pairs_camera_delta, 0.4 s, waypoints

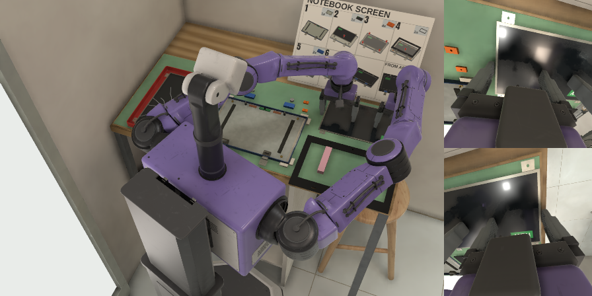R 550 -67 1555, 0 61 80, 92 31 -24, 94. L 386 -115 1606, 11 64 76, 92 23 -33, 94. Base. Camera 1228, -6 -62 -78

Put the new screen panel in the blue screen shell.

R: position x=-5 y=-5 z=-3 rotation rx=+0.0 ry=-0.4 rz=+0.3 | L: position x=+6 y=-2 z=-6 rotation rx=-0.3 ry=+0.5 rz=-0.2 | base forward=+0 left=+0 turn_left=+0.0
